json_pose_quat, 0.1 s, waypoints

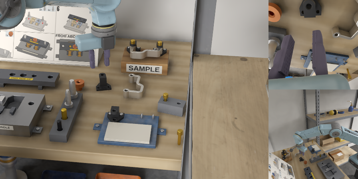R 656 -312 90, -1 0 -100, 44 -90 -1, 30. Camera -437 -496 719, 83 8 -55, 10 -100 1
{"arm": {"position": [0.656, -0.312, 0.090], "rotation": [0.003, -0.974, -0.227, 0.004], "gripper": 0.030}}

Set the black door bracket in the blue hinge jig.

{"arm": {"position": [0.679, -0.309, 0.056], "rotation": [0.004, -0.990, -0.138, 0.000]}}
